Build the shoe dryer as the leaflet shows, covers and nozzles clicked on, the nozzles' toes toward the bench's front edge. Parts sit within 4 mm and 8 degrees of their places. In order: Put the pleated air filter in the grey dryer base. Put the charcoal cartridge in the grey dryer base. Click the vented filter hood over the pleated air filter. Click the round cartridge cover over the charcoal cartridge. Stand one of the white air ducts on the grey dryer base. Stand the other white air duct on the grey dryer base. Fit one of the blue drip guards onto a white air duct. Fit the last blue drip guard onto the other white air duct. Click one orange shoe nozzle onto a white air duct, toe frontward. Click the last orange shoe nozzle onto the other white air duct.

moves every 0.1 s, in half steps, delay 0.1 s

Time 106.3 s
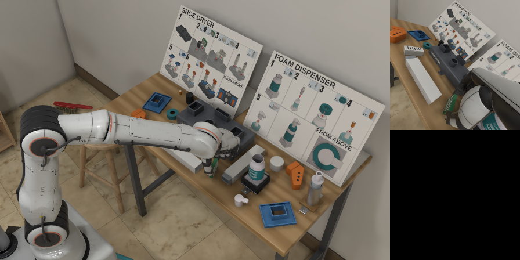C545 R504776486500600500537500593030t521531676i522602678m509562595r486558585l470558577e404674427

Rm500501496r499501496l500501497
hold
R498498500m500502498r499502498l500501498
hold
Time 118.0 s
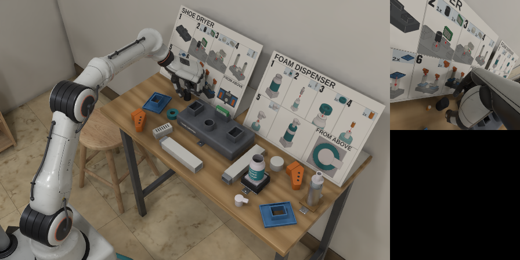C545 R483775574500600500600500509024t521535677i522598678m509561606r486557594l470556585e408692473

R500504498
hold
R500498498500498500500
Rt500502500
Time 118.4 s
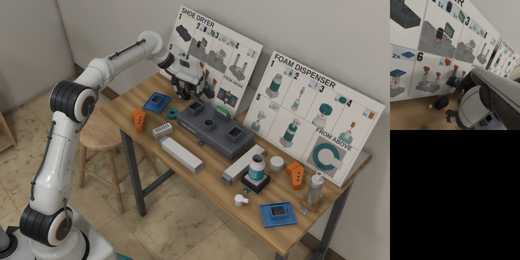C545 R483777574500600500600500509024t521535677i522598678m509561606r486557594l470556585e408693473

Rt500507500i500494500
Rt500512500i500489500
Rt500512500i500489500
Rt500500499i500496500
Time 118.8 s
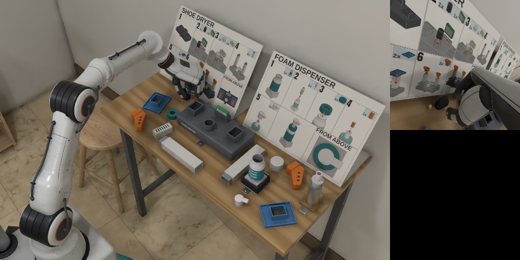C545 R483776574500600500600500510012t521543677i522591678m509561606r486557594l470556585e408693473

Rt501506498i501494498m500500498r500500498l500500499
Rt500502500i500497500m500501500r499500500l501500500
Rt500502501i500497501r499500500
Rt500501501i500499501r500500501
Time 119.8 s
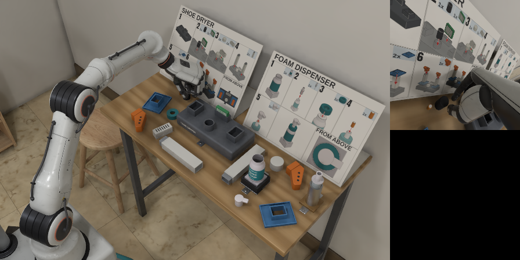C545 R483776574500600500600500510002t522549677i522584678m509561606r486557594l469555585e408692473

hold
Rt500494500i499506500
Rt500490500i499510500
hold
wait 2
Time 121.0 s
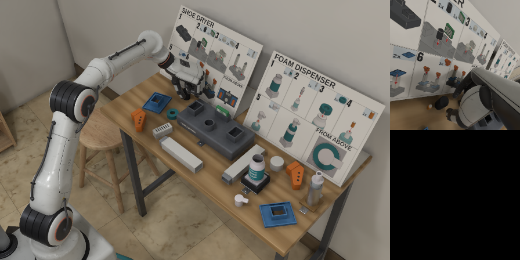C545 R483776574500600500600500510020t521537677i522596678m509561606r486557594l469556585e408692473

R497464506
R492460515
R486464524
R486476524
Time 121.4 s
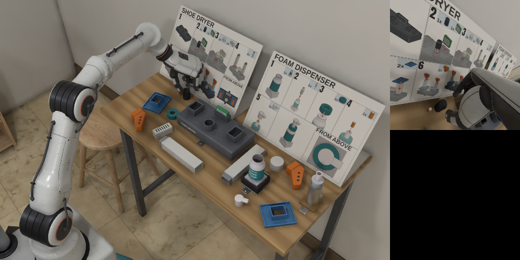C545 R482769577500600500600500510024t521535677i522598678m509561606r486557594l469556585e408693473

R489486519
R494494511
hold
hold
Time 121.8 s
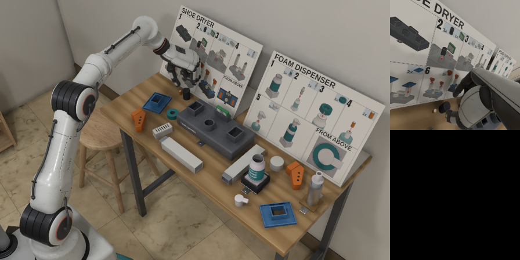C545 R480766581500600500600500510024t521535677i522598678m509561606r486557594l469556585e407695477

hold
R498504498502502500500
R498514498
R500524498500500500500
R501530496
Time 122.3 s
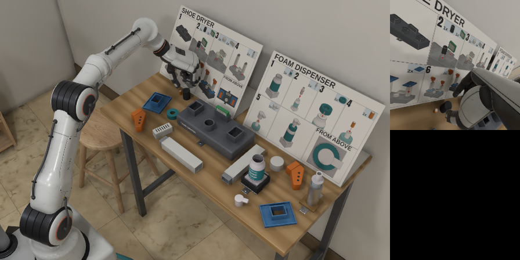C545 R480768581500600500600500509024t521535677i522598678m509561606r486557594l469556585e407695477

R501530496
R498526498
R498518498
R500510498
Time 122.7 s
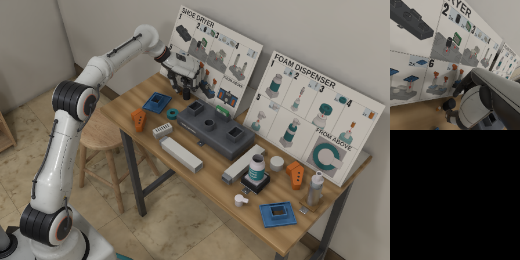C545 R479775581499600500600501509024t521535677i522598678m509561606r486557594l469556585e408696478

R500502498
hold
hold
Rt500504500i500496500
Rt500510500i500490500
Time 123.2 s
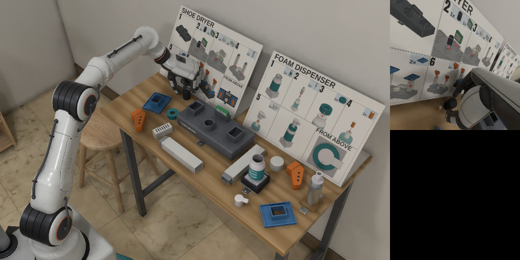C545 R479776581500600500600500509024t521535677i522598678m509561606r486557594l469556585e408696478

Rt500513500i500487500
Rt500501500i500497499
Rt501506498i501493497m500500498r500500498l501500499
Rt501515495i502485494m500500496r500500496l501500496
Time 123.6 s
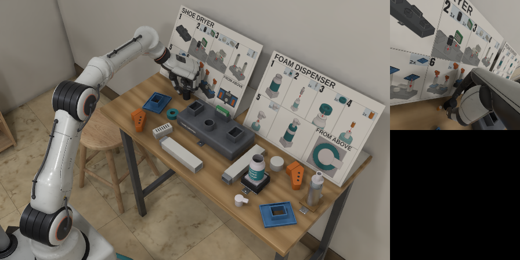C545 R479776581500600500600500509013t521541677i522590678m509561606r486557594l469556585e408696478

Rt502524493i503479493m500499495r500500496
Rm500500495r500500496l501501496
Rt502521494m500500495r500500496l501501496
Rm500500495r500500496
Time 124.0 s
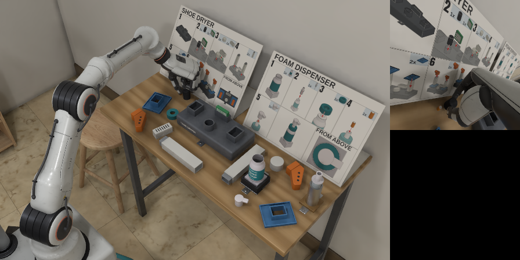C545 R479776581500600500600500509010t521544676i522589677m509561600r486557589l470556580e408696478

Rm500500496r500501496l500501497
Rm500500496r500501496l500501497
Rm500500496r500501496l500501497
Rm500500496r500501496l500501497
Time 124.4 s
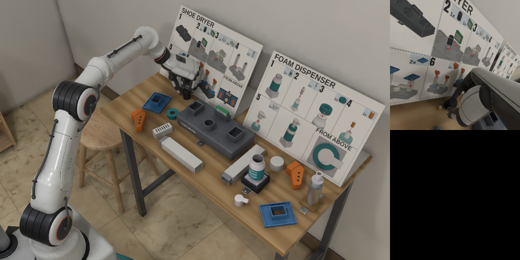C545 R479776581500600500600500509010t521544676i522589677m510562594r486557584l470558576e408696478

R501490496m500501496l500501497
R501480496r499502498
R503464492
R504450486500496500500i503480494m499502499r499502499l500501499
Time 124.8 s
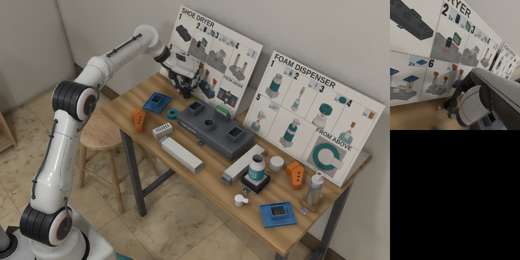C545 R480774581500600500600500509011t521544676i522589677m510563590r486559581l469559573e408696477

R510434473500492500500
R517428456500490500500t503521494r500502499
R524432439500488500500
R528440425500486502500
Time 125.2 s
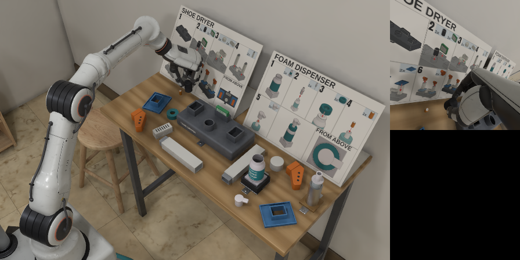C545 R483760574500600500599500515012t521544676i522589678m509564589r486561580l469560572e407690471

R532452414500486502500
R534462410500486500500
R535472406500486500500
R535480404500486500500
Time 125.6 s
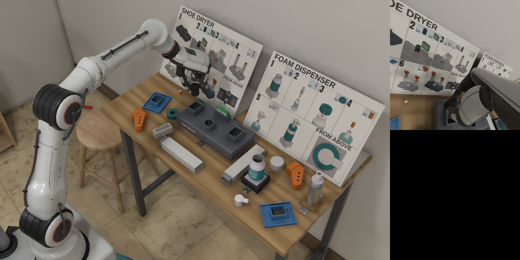C545 R490751556500600500596500527012t521544676i522589678m509564589r486561579l469560572e405681456

R536492400498486500500
R535500406500486500500
R531508416500486500500
R527512427498490500500
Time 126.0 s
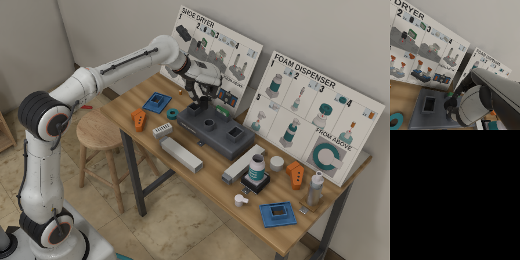C545 R499750533500600500592500539012t521544676i522589678m509564589r486561579l469560572e401675439

R518512450498494500500
R509510469500496500500
R502504486
hold
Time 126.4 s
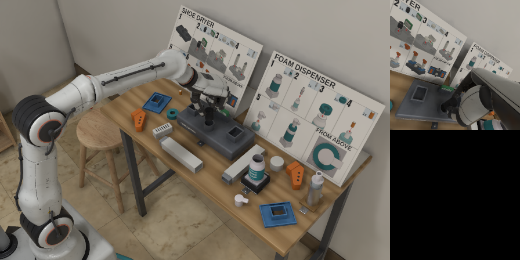C545 R501753526499600500591501542012t521544676i522589678m509564589r486561579l469560572e400674436

hold
hold
hold
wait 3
R498502500
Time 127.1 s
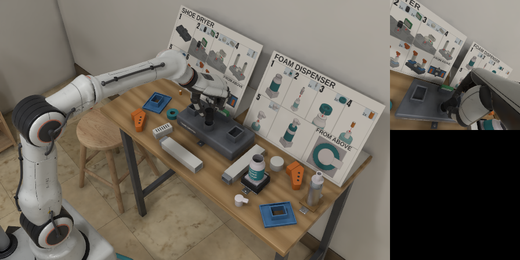C545 R501753526500600500591500542012t521544676i522589678m509564589r486561579l469560572e400674436

R498506500
R498508500
R498510500
R498510500
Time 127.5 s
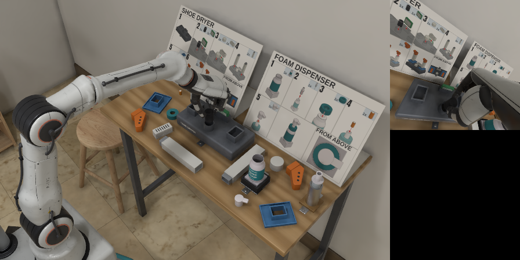C545 R501754526500600500591500542012t521544676i522589678m509564589r486561579l469560572e400674436

R498510500
R498508500
R498508498
R498508498
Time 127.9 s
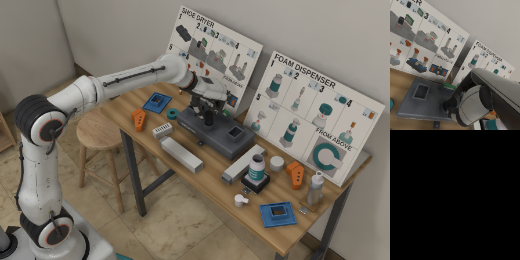C545 R501757526500600500591501542012t521544676i522589678m509564589r486561579l469560572e400674437

R498508498
R498510498
R500510498
R500508498
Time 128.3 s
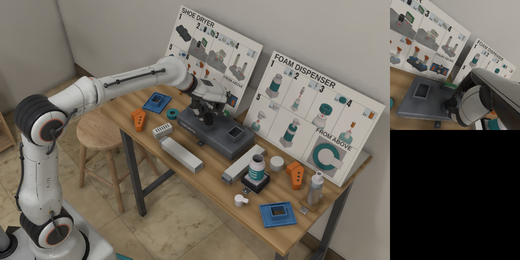C545 R501759526500600500591501542012t521544676i522589678m509564589r486561579l469560572e400674437

R498508498
R498508498
R498510500
R498510500
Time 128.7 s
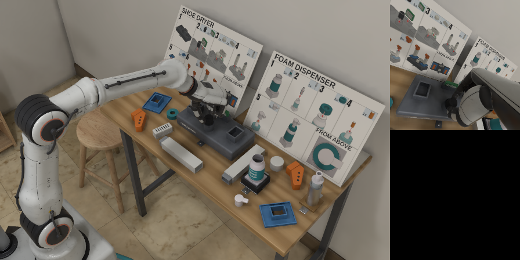C545 R501762526500600500591500542012t521544676i522589678m509564589r486561579l469560572e401675437

R498510498
R498508498
R498510498
R498508498
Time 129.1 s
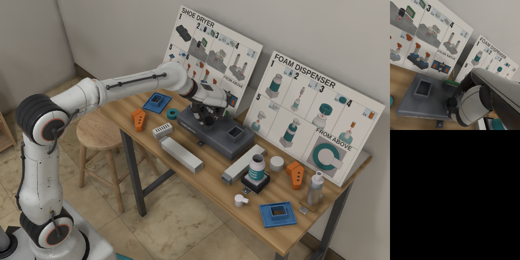C545 R501764526500600500591500542011t521544676i522589678m509564589r486561579l469560572e401675438

R498506498
hold
hold
R498498498
hold
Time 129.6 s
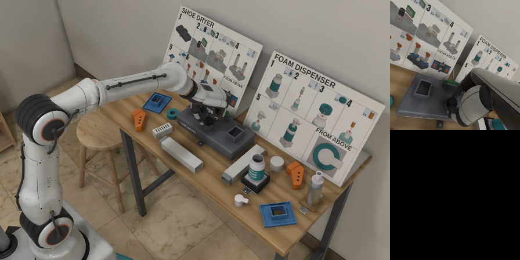C545 R501764526500600500591500542011t521544676i522589678m509564589r486561579l469560572e401675438

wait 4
Rt501511497i501490497
Rt500499500i500499500
Ri500501500
Rt500498500i500501500
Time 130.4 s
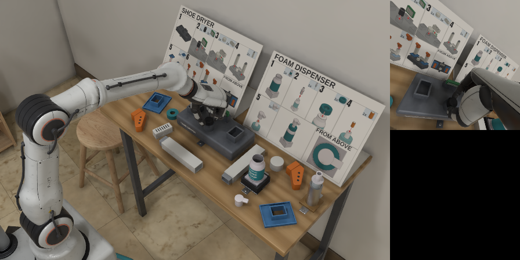C545 R501764526500600500591500542013t521543676i521590678m509564589r486561579l469560572e401675438

Rt500498500i500502500
Rt500498500
Ri500502500
hold
R500494500t501495500i500506500m500500503r500499502l500499502
R500488500i500505500m500498506r500498506l500499504
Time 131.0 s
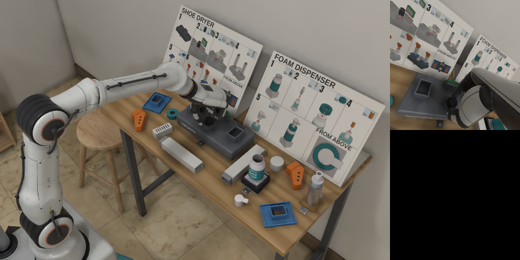C545 R501764526500600500591500542017t521540676i522593678m509564589r486561579l469560572e401675438

R496476499500498500500i500503500m500498511r500498505l501496505
R490462498t500498500m500499506r500498509l501497507
R476452500502498500500m500500503r500500506l501499504
R455452503502496500500m500500503r500500505l501500502
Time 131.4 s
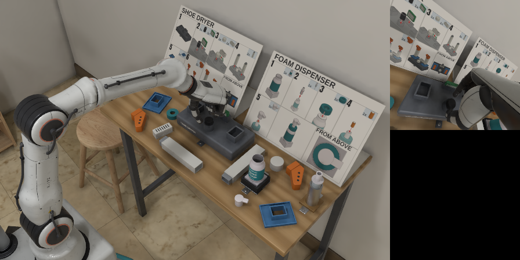C545 R500760526500600500590500543023t522536676i522598678m509562599r486558586l469556578e400674437

R433464504500496500500t500494500i500505500m500500503r500500503l501500502
R412482507500494500500t500488500i500511500m500500503
R401502509500494502500t500484500i500516500m500500503r500499502l500500502
R401518509500494502500t500485500i500515500m500500503r500499502l500500503
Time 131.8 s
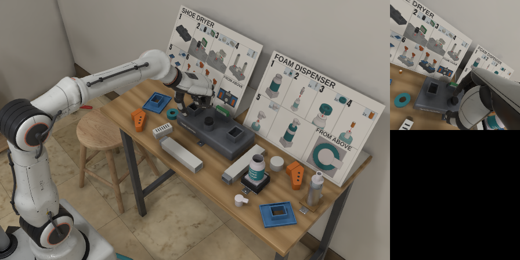C545 R484752528500600501589499546035t521528676i522606678m509562601r486558592l470556582e389672428

R406534508500492502500t500490500m500500504
R412550507500492502500
R424558506500494502500
R441562505499494504500l501499501
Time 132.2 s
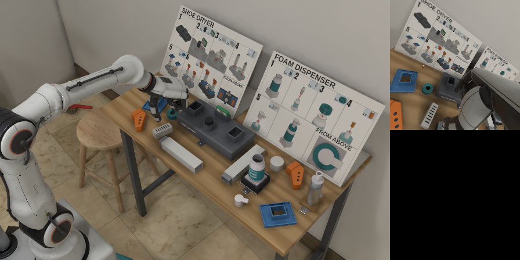C545 R466759529501600501586499550053t521515676i522618678m509562605r486557594l469556584e385671423

R461552504499494504500
R478538501
R490520498
hold
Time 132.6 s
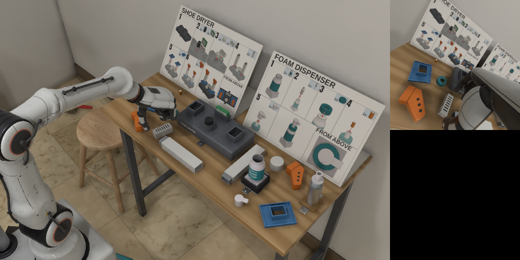C545 R456770530500600500585500553054t521515676i522618678m509562606r486557594l470555585e384671423

hold
hold
hold
hold
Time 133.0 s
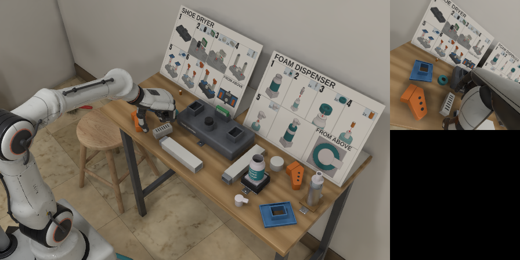C545 R456771530499600500585500553054t521515676i522618678m509562606r486557594l470555585e384671423

R502500498
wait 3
R502506502
R506514503
R508522503
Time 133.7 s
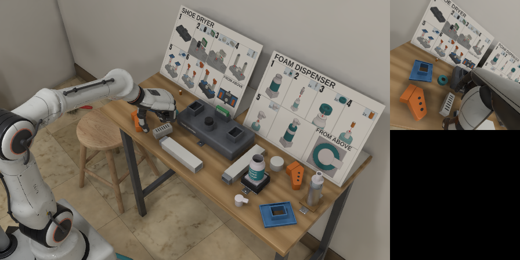C545 R456772531499600500585500553054t521515676i522618678m509562606r486557594l470555585e385671423

R508528503500500498500
R504530503
R500530500
R500520498
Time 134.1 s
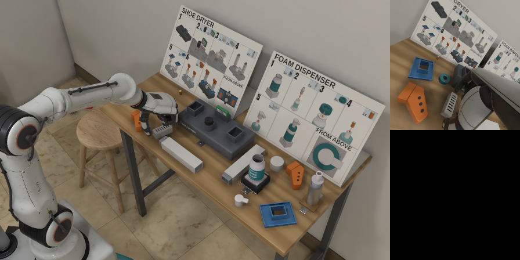C545 R458778532500600500585500553054t521515676i522618678m509562606r486557594l470555585e387672427

R500512498
R500504498500500500500
hold
hold
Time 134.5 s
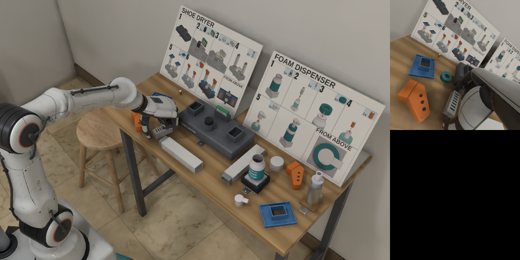C545 R458781532500600500585500553054t521515676i522618678m509562606r486557594l470555585e388672428

Rt500504500i499497500
Rt500509500i499492500
Rt500512500i500488500
Rt500505500i500494500
Rt500505500i501495500m500500499r500500499l500501499
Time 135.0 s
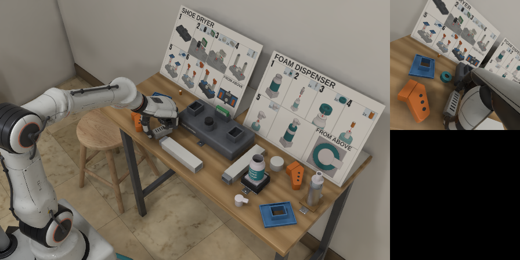C545 R458781532500600500585500553043t521522676i521611678m509562606r486557594l470555585e388672428

Rt501513498i502487498m500499495r500500496l500500496
Rt501522496i502478496l501500496
Rm500500495r500500496l501501496
Rt501524496i502477496m500500495r500500496l501501496
Rr500500496
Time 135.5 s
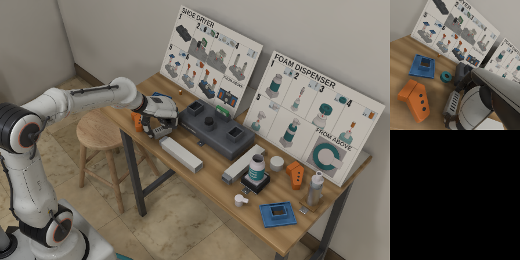C545 R458781532500600500585500553040t521524676i521609678m509561601r486557590l470556581e388672428

Rm500500496r500501496l500501497
Rt502524496m500500496r500501496l500501497
hold
Rm500500496r499501496l500501497
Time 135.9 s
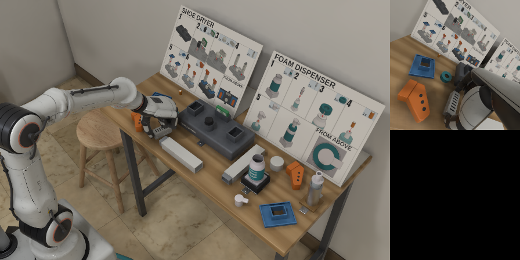C545 R458781532500600500585500553041t521524676i521609678m509562594r487558584l470557576e388672428

R500492498
R500484498m500501497r499501497l500501497
R499468496500504500500
R498456490500508500500m500502498r500502499l500501499
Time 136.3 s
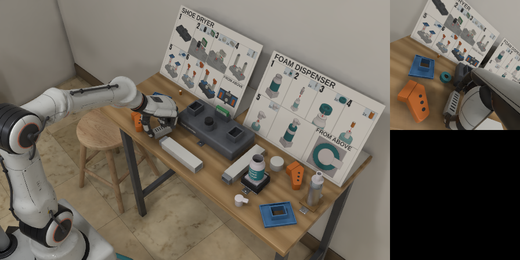C545 R458780532500600500585500553041t521524676i521609678m509562591r486558581l469558573e387672428

R501448482500514500500
R506446477500522500500
R516446476500530500500t503524496r499502499
R526450476498534500500
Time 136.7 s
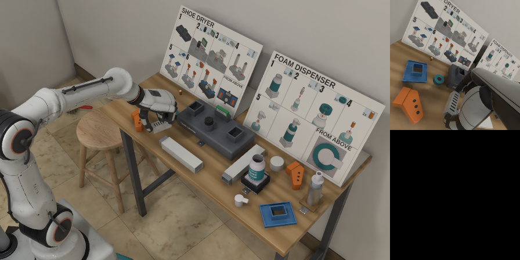C545 R458769528500600501590500543042t521524676i521609678m509564589r486560580l469559572e384671423

R537454481498534502500
R548458489498534502500
R557466495498536500500
R561472499498536500500
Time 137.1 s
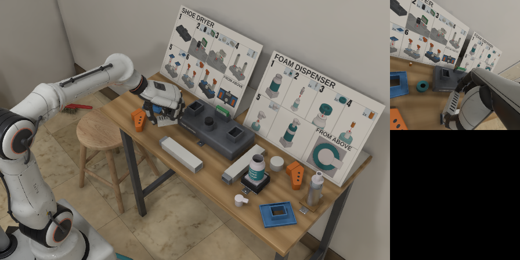C545 R466759525499600501598500519042t522524676i521609678m509564589r485561580l469559572e385671425

R562474504498534500500
R564478508498534500500
R565482510498536498500
R567486512498536498500
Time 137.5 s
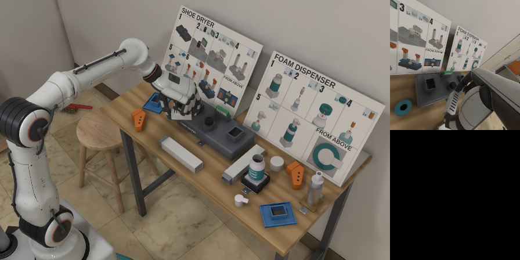C545 R479753526499600501600501492042t522524676i521609678m509564589r485561579l469559572e393673435

R567490514498536500500
R564494516498534500500
R564496520500534498500
R563500522500536498500
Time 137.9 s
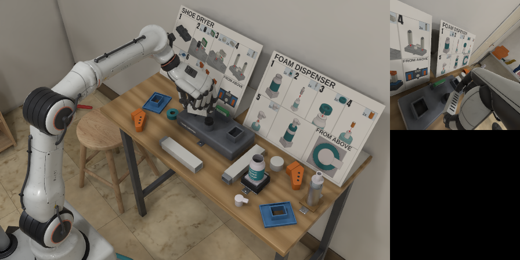C545 R493751529499600500594501466042t522524676i521609678m509564589r485561579l469559572e403679450

R561504524498534498500
R559508527498532500500
R553510526500530500500
R545512521500526498500
